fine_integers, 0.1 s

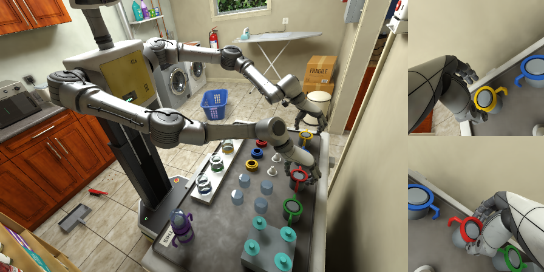R 842 32 72, 0 0 -100, 100 3 0, 53, tips 13 16 134, 25 85 135, 6 85 135, -11 81 131. L 835 304 93, 0 0 -100, -100 -3 0, 72, tips 11 -7 134, 25 -95 136, 6 -96 135, -11 -96 131. Base. Camera 841 -505 658, -48 64 -60, 85 49 -16
84185,3170,7177,21835,22537,51,5259,1295,1619,13388,2531,8527,13528,631,8469,13484,-1113,8075,13133,83544,30432,9298,22546,-21877,20,7192,1149,-735,13407,2475,-9533,13555,637,-9561,13533,-1121,-9592,13123,0,0,0

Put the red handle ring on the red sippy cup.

83757,3332,11028,21839,22545,38,3730,1385,2750,13278,2413,7699,13428,629,8036,13487,-1113,7886,13133,83535,30408,9325,22552,-21881,20,7164,1110,-708,13402,2471,-9527,13558,639,-9480,13531,-1127,-9599,13124,2,11,1
